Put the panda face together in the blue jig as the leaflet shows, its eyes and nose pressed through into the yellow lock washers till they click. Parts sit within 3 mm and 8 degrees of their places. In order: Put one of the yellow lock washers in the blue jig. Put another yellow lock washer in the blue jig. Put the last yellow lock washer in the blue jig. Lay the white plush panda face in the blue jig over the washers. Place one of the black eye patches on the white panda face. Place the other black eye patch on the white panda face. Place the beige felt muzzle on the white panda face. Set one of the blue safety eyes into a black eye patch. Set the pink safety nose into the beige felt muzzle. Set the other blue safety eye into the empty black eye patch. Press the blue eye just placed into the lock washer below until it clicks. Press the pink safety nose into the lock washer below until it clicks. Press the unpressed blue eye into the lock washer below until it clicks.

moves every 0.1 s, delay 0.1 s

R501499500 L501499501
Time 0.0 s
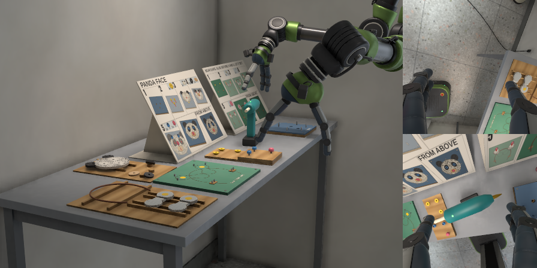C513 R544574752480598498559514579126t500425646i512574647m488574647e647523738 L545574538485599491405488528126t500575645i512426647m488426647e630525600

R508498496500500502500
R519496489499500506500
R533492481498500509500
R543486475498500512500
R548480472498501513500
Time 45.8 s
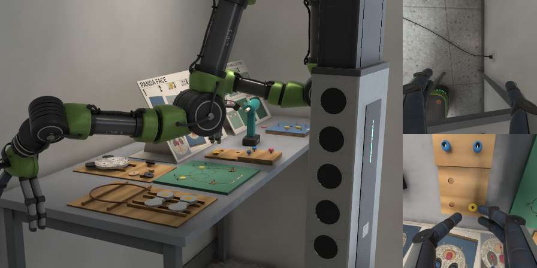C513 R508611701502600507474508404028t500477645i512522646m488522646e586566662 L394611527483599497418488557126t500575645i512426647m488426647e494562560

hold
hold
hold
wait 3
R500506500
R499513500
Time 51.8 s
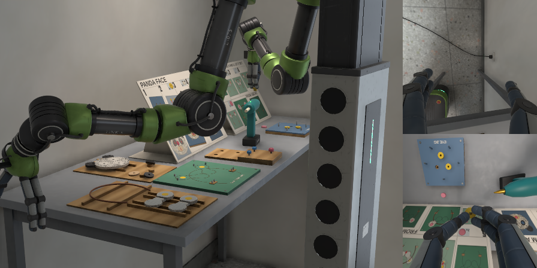C513 R550578788502600506462506408002t500491646i512511647m488509647e568560695 L394611528483599497418488557126t500575645i512426647m488426647e494562560

R548537527501504500500
R548540524501504500500
R548541521
R548540519501502500500
R546538517
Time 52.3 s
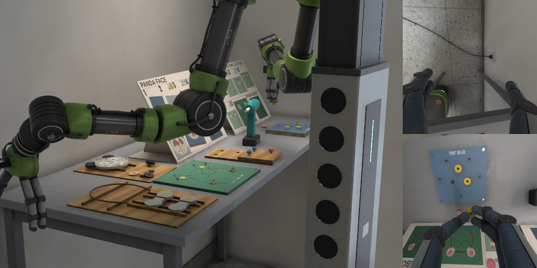C513 R571594800502600506457506410002t500491646i512511647m488509647e574559697 L394611528483599497418488557126t500575645i512426647m488426647e494562560

R543536515
R535534511501500499500
R528532507
R518529503
R510525501
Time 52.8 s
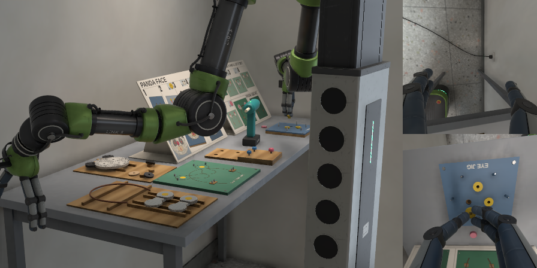C513 R587609806502600506457507410002t500491646i512511647m488509647e579559700 L394611528483599497418488557126t500575645i512426647m488426647e494562560

R504516500500499500500
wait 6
R500499499
hold
hold
hold
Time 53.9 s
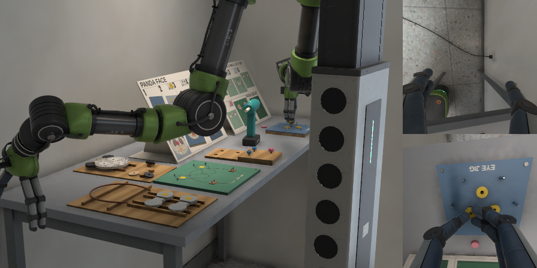C513 R588615806503600506458507410002t500491646i512511647m488509647e579558700 L394611528483599497418488557126t500575645i512426647m488426647e494562560

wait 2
R501502499
R502504500
R501505500
R500504500
R500503500
R500503500
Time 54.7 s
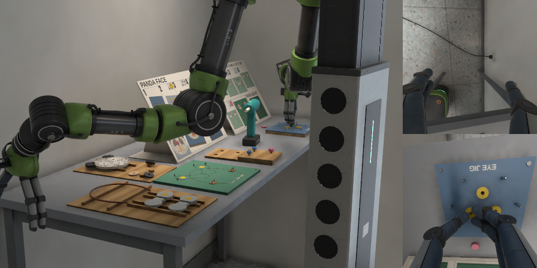C513 R588616806503600506458507410002t500491646i512511647m488509647e579558701 L394611528483599497418488557126t500575645i512426647m488426647e494562560

R500502500
R500502500
R500502500
hold
R501501499
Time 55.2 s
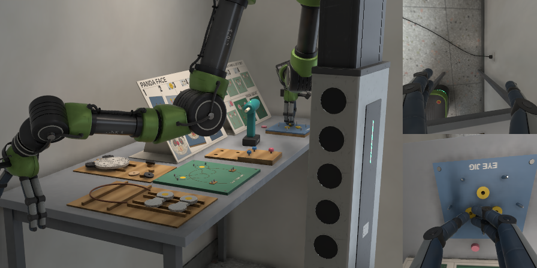C513 R588618806503600506458507410002t500491646i512511647m488509647e579558701 L394611528483599497418488557126t500575645i512426647m488426647e494562560

R501500499
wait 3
Rt500502498i500498498m500499498
Rt500495499i500504499m500506499
Rt500489500i500508500m500510500
Rt500488501i500508501m500511501
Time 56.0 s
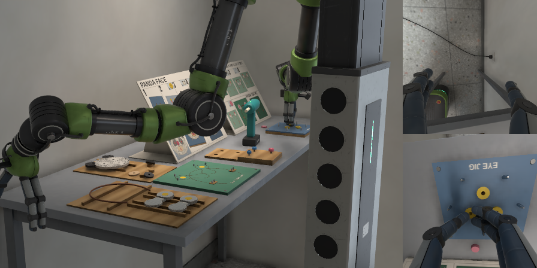C513 R588618806503600506458507410003t500490645i512512646m488509646e579558701 L394611528483599497418488557126t500575645i512426647m488426647e494562560

Rt500492501m500507501
hold
hold
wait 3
R501498500
R501496500
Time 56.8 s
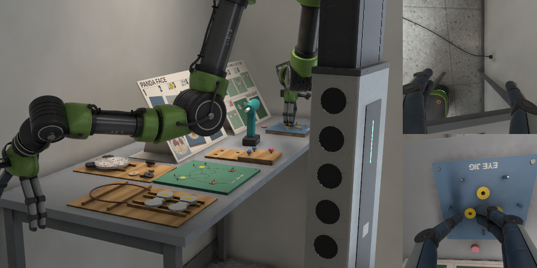C513 R588618806503600506458507410023t500479646i512519647m488519647e579558701 L394611528483599497418488557126t500575645i512426647m488426647e494562560

R501493500
R500490499
R500487499
R500485499
R501486499
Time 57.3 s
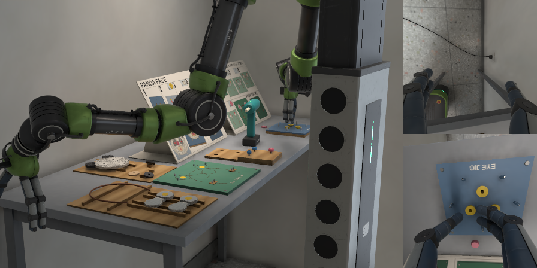C513 R588614806503600506458507410023t500479646i512519647m488519647e579558701 L394611528483599497418488557126t500575645i512426647m488426647e494562560

R501489499
hold
hold
hold
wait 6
R500491497t500492500i500508500m500508500
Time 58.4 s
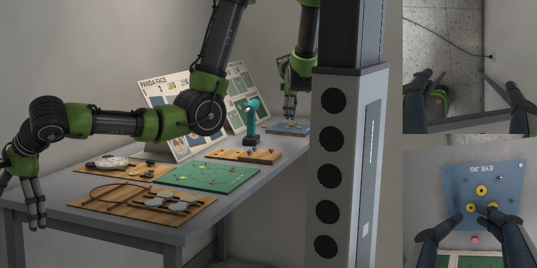C513 R588611806503600506458507410023t500479646i512519647m488519647e579558701 L394611528483599497418488557126t500575645i512426647m488426647e494562560

R499481493500499500500t500484500i500517500m500517500
R496468486500497500500t500477500i500524500m500524500
R493460479500495500500t500474500i500527500m500527500
R489453472500494500500t500472500i500528500m500528500
R486449467500493500500t500472499i500527499m500527499
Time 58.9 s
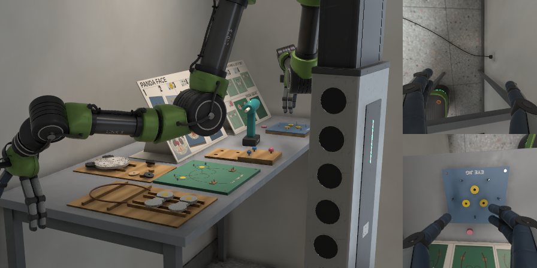C513 R586600801503600507461507408075t500453646i512546647m488546647e579560697 L394611528483599496418488557126t500575645i512426647m488426647e494562560

R482449462500491500500t500480499i500519499m500519499
R478451459499490500500i500511499m500511499
R474456457499490500500
R470460455499490500500i500502500m500502500
R466466453499489500500
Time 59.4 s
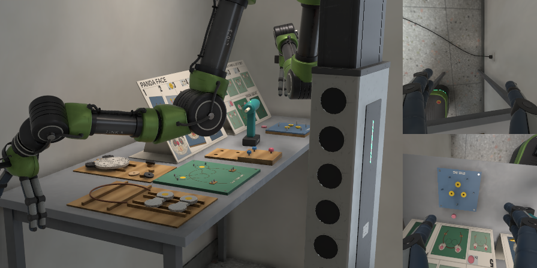C513 R577579785502600507474508404123t500429645i512569647m488569647e578563687 L394611528483599497418488557126t500575645i512426647m488426647e494562560

R462471453499489500500
R459478452498488500500
R457483452498488499500
R455488452498488499500
R453492453498489500500
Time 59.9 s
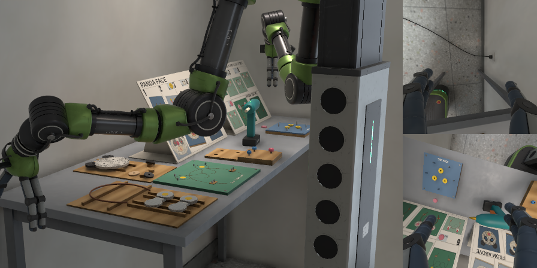C513 R560568764502600507491507401124t500429645i512570647m488570647e576565677 L394611528483599497418488557126t500575645i512426647m488426647e494562560

R453496453498489500500
R452499453498489500500
R452501454498488500500
R452503454498488500500
R452504454498488500500
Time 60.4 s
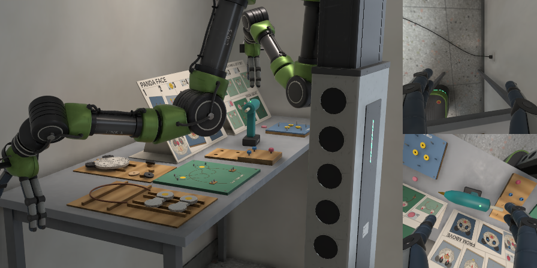C513 R539567743502600506508506400124t500429645i512570647m488570647e577566668 L394611527483599497418488557126t500575645i512426647m488426647e494562560

R452506453498489500500
R452507453498489500500
R452508453498489501500
R453509453498488501500
R454509452498488501500
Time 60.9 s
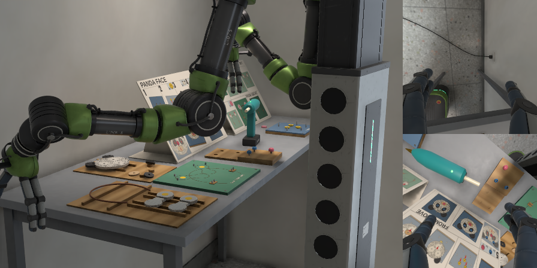C513 R518569723502600504525504403124t500429645i512570647m488570647e578566665 L394611527483599497418488557126t500575645i512426647m488426647e494562560

R455509451499488500500
R456509450499487500500
R457510449498487501500
R458510449498486501500
R458511449498486501500
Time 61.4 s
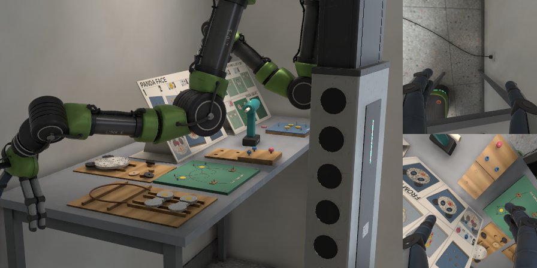C513 R499573701502600504543502410124t500429645i512570647m488570647e575566665 L394611527483599497418488557126t500575645i512426647m488426647e494562560

R457511449498485501500
R455512451498484501500
R453514453499484501500
R450516458499483501500
R448518463499482501500
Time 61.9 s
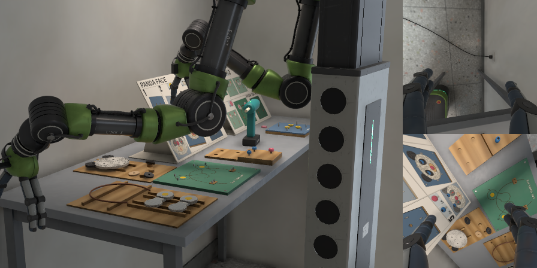C513 R479579680501600503562501422124t500429645i512570647m488570647e567565664 L394611527483599497418488557126t500575645i512426647m488426647e494562560

R444520469498481501500
R442522474498481501500
R440523481499482501500
R440525485499482501500
R440527489499482501500
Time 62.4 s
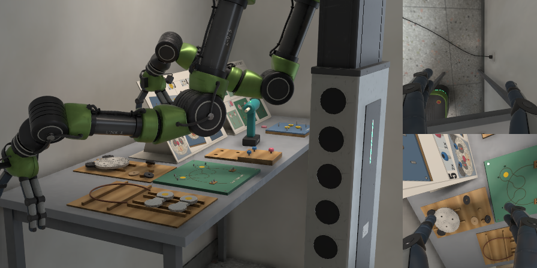C513 R455588668501600502581500442124t500429645i512570647m488570647e551562662 L394611527483599497418488557126t500575645i512426647m488426647e494562560

R441529492499483501500
R444531496499484502500
R449532498499485502500
R457532499499488502500
R466531500499491501500
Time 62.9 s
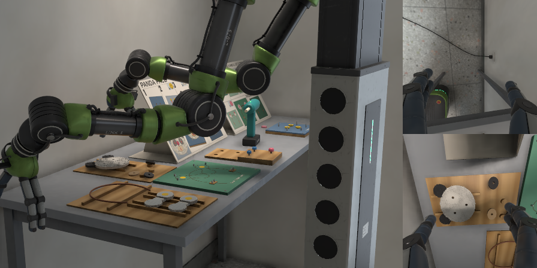C513 R430601665501600501593499463124t500429645i512570647m488570647e534554662 L394611527483599497418488557126t500575645i512426647m488426647e494562560

R478529501500494501500
R487525501500496501500
R495516501
hold
hold
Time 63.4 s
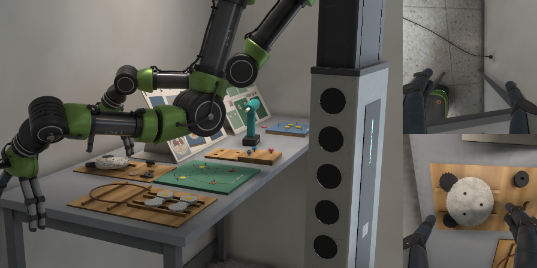C513 R422612665501600501596499470124t500429645i512570647m488570647e525548662 L394611527483599497418488557126t500575645i512426647m488426647e494562560

R501500500
hold
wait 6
R502499501
hold
hold
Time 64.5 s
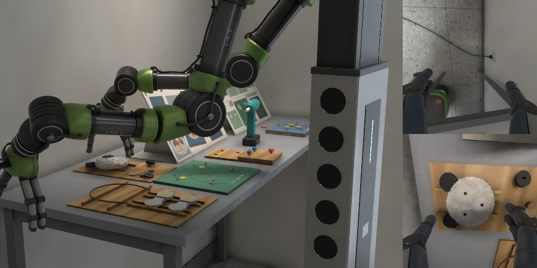C513 R422612665500600501596500470124t500429645i512570647m488570647e525548662 L394611527483599497418488557126t500575645i512426647m488426647e494562560

hold
R502505501
R503511502499501501500
R504515503
R504516502
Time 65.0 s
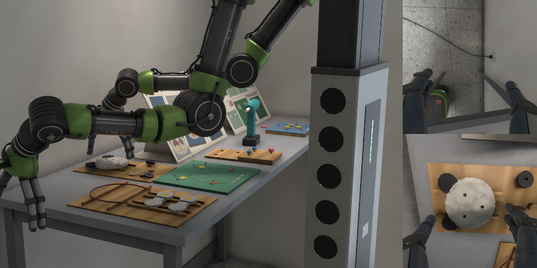C513 R422615665500600500595500470124t500429645i512570647m488570647e525549662 L394611527483599497418488557126t500575645i512426647m488426647e494562560

R503514501
R502512500
R502509500
R501506500
R501503500
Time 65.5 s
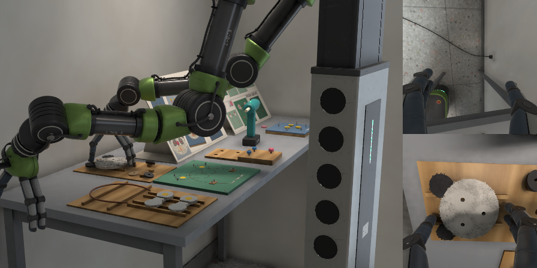C513 R423621665500600500595500470124t500429645i512570647m488570647e525549662 L394611527483599497418488557126t500575645i512426647m488426647e494562560

hold
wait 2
Rt500506500i500495500m500495500
hold
Rt500505500i500495500m500495500
Rt500505500i500496500m500496500
